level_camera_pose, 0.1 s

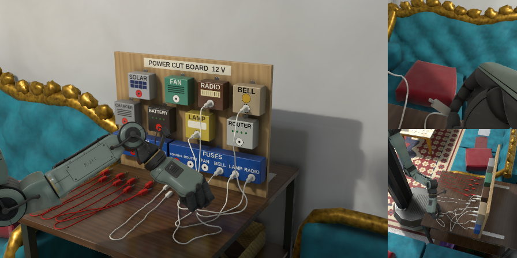R 9 585 1144, 30 92 26, 75 -6 -65, 0, tips 21 48 129, 25 65 131, 8 53 79, -13 50 71. Base. Camera 694, 0 31 95, 100 1 0
R502646536530592526575494435000t500500500i500500500m500500500r500500500 B500500500

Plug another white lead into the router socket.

R500654530528592526574496433000t502511494i502489494m500500498r500501498
